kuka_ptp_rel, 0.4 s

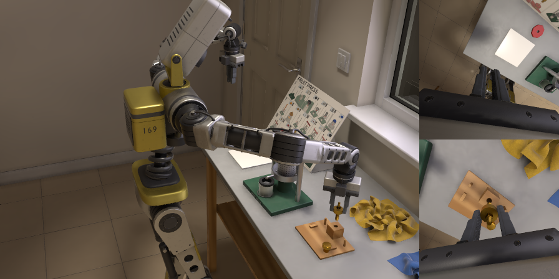R joints 101 55 -124 82 -80 66 -28, 486 -370 120, 1 0 -100, 78 -63 0, 31. L joints 96 73 -74 113 -80 109 61, 370 335 322, 0 0 -100, 33 -94 0, 12. Torso joints 464. Base. Camera -305 -1435 1074, 27 83 -48, 95 -31 -1

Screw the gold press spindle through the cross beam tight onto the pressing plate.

R: PTP_REL {A1 8.17, A2 0.77, A3 5.85, A4 6.09, A5 0.98, A6 12.17, A7 -30.32}
R: GRIP(0.0)
